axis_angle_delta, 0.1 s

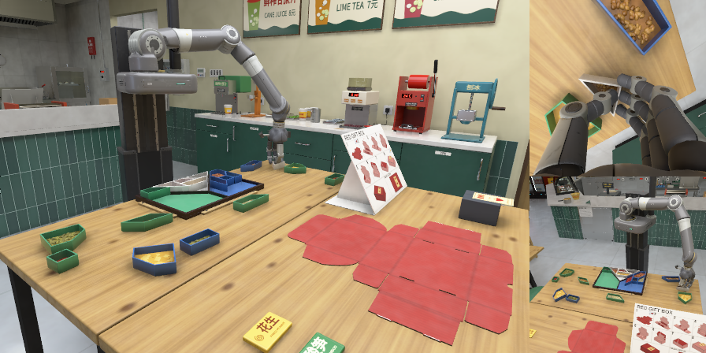R 163 592 41, -8 3 -100, -95 31 8, 0, tips 0 -11 175, 30 7 177, 0 11 178, -30 6 177. Base. Camera 1525 -423 448, -79 55 -28, 56 83 2

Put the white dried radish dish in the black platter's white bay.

position: 0.0 0.0 1.9; gripper: 0.0; thumb: 0.0 1.0 -0.5; index: 0.0 -0.4 -0.2; middle: 0.0 -0.6 -0.3; ring: 0.0 -0.3 -0.2
base: 0.0 0.0 0.0
